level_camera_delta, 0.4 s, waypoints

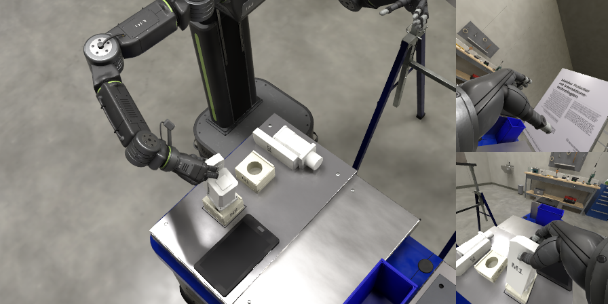R -181 1230 719, 37 84 40, 78 -4 -62, 17, tips 22 23 104, 18 53 106, 6 52 103, -8 36 47, -19 35 43. L 321 1032 1015, -74 -10 -66, -64 38 66, 81, tips 13 10 103, 18 -89 104, 3 -89 105, -11 -90 102, -24 -88 86. Camera 2224, -9 85 52, 99 11 0

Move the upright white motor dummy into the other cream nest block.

R489501510494495492485t496539479i498475488m499486493r500500500l500500500 L500500499500500500500
